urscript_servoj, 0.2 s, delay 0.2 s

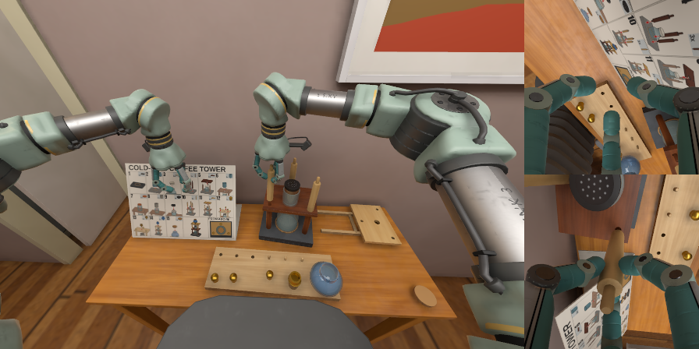R joints 108 11 -96 83 -112 107 66, 537 -4 305, 10 0 -99, -87 49 -9, 16, tips 0 -16 146, 14 8 146, -13 8 146. L joints 106 48 -100 95 -115 111 11, 518 289 268, 0 0 -100, 100 2 0, 36, tips 0 26 147, 23 -13 147, -23 -13 147. Torso joints 358. Base. Camera 113 6 645, 78 3 -62, 4 -100 0
servoj([1.8847, 0.1990, -1.6688, 1.4475, -1.9539, 1.8628, 1.1538]) # right
rq_move(227) # right
set_thumb([0.000, -0.016, 0.146]) # right
set_index([0.014, 0.008, 0.146]) # right
set_middle([-0.013, 0.008, 0.146]) # right
servoj([1.8571, 0.8370, -1.7381, 1.6533, -2.0134, 1.9442, 0.1870]) # left
rq_move(191) # left
set_thumb([0.000, 0.026, 0.147]) # left
set_index([0.023, -0.013, 0.147]) # left
set_middle([-0.023, -0.013, 0.147]) # left
set_torso([0.358])
set_base([0.000, 0.000, 0.0000])

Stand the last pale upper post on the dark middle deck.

servoj([1.8814, 0.1985, -1.6712, 1.4438, -1.9584, 1.8570, 1.1539]) # right
rq_move(253) # right
set_thumb([0.000, 0.005, 0.134]) # right
set_index([-0.011, -0.007, 0.128]) # right
set_middle([0.011, -0.007, 0.128]) # right
servoj([1.8575, 0.8376, -1.7379, 1.6541, -2.0132, 1.9443, 0.1872]) # left
set_base([0.000, 0.000, 0.0002])
